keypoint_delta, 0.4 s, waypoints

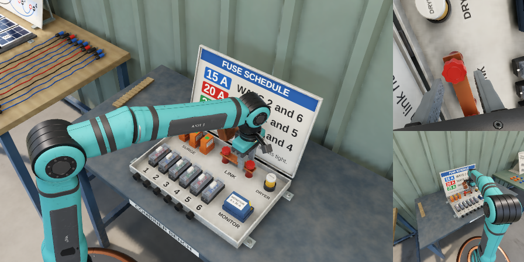R 153 970 847, 0 100 0, -70 0 -71, 44. Camera 1032, -1 70 71, 100 1 0

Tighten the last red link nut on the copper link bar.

R513500490468500517530500484
